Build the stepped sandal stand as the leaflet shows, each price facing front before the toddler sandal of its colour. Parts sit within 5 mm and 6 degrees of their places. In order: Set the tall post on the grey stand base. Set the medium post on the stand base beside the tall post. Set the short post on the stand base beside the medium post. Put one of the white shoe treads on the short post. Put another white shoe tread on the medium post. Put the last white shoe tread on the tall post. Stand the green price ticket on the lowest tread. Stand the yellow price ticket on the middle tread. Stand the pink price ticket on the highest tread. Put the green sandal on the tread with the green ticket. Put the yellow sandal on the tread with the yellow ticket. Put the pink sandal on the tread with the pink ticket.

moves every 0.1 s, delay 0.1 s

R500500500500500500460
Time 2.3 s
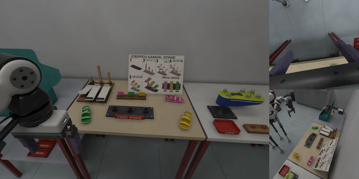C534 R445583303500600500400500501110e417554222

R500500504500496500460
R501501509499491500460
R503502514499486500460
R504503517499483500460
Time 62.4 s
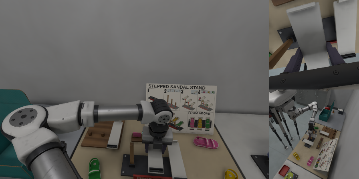C534 R520632331500600501600500493057e433565307

R501505500
R500505500
R499505500
R500505500
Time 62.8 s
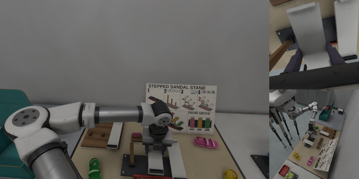C534 R521635331500600501600500493057e433566308

R500503500
hold
hold
R500500500
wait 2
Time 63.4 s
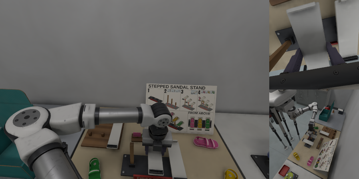C534 R521636331500600501600500493057e433567308

hold
R500500500500500500512
hold
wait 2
R499496501
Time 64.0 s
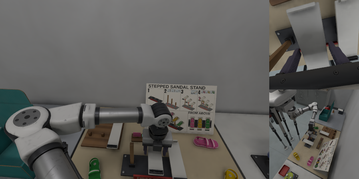C534 R521636331500600501600500493069e433567308

R497487503
R493479509
R485478520
R477482531
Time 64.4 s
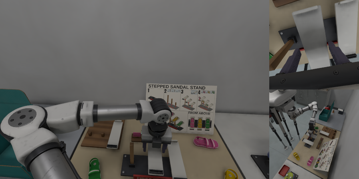C534 R519631333500600501600500493069e433564306

R472488537
R471493539
R470497541
R470499541500500500500
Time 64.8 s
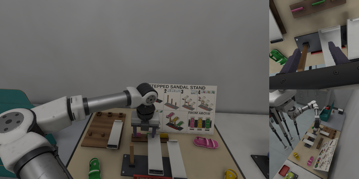C534 R508625348501600501600500493069e429563302

R470499541
R470499540
R470500540
R470500541
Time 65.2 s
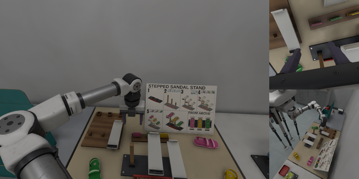C534 R494624366501600500600499493069e429565302

R471500541
R470500541
R470500541
R470500541500500500500
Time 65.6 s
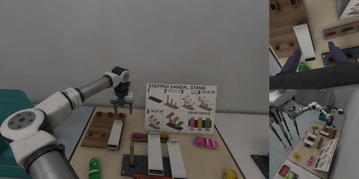C534 R481624383501600500600499493069e432567307

R472502540
R474505536
R480509528
R487509519
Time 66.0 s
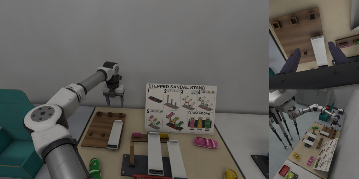C534 R468625400501600499600499493069e439570314

R494505509
hold
R501500500
hold
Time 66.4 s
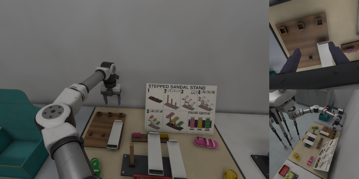C534 R465627405501600500600499493069e442571317

hold
hold
hold
R501500501
hold
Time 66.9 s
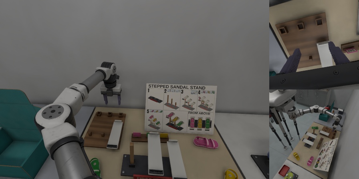C534 R465627405500600500600500493069e442571317

hold
hold
B497499500
B487495500
B473489500
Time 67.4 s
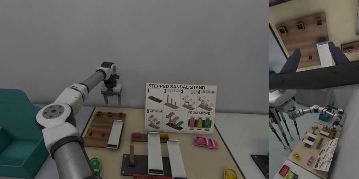C534 R465628405500600500600500493069e443571317

B463485500
B462485499
B471489499
hold
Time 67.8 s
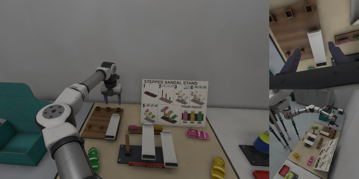C533 R465627405500600500600500493069e442571320

hold
R499503502
hold
hold
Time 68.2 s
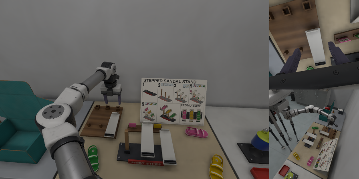C534 R465628405500600500600500493069e443571317

hold
hold
R499509494
R499518487
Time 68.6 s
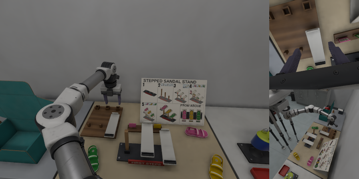C534 R465628405500600500600500493069e443571317

R497527481
R497533478
R497536476
R497537475500501500500
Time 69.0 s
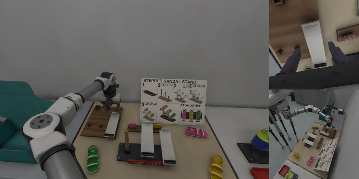C534 R464640396500600500600500493069e436576312

R498535480
R499533487
R499526494
R500518498
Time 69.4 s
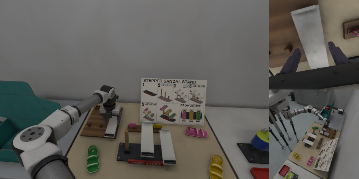C534 R463655389500600500600500492069e430582306

R500509500
hold
R500500500
hold
R500500500500500500460
R500500500500500500460
R500500500500500500460
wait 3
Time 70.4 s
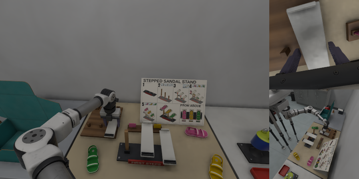C534 R463659389500600500600500492069e430585306

hold
R500500500500500500460
R500498500500500500490
R500488500500500500490
